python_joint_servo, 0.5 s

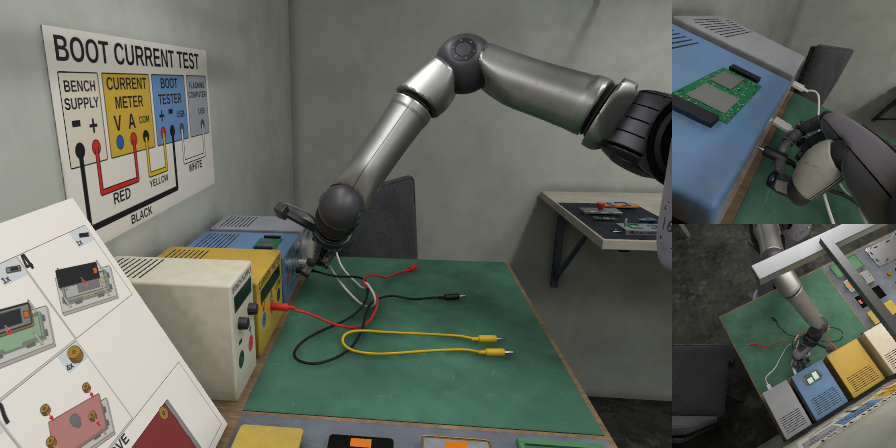R joints 121 32 14 90 79 60 -8, 542 -378 861, 42 -14 -90, -31 -95 0, 1, tips 12 29 91, 16 46 92, 6 38 53, -9 36 47. Torso joints 755. Base. Camera 557 522 1200, -8 -96 -26, -100 8 -1
arm.servo_j([2.105, 0.567, 0.249, 1.578, 1.372, 1.053, -0.131])
arm.gripper.move(0.001)
arm.move_thumb(0.012, 0.029, 0.091)
arm.move_index(0.016, 0.046, 0.092)
arm.move_middle(0.006, 0.038, 0.053)
arm.move_ring(-0.009, 0.036, 0.047)
torso.move(0.755)
base.move(0.000, 0.000, 0.000)

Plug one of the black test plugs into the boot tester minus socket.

arm.servo_j([2.066, 0.549, 0.271, 1.505, 1.390, 1.043, -0.169])
arm.move_thumb(0.018, 0.052, 0.075)
arm.move_index(0.021, 0.025, 0.074)
arm.move_middle(0.006, 0.038, 0.052)
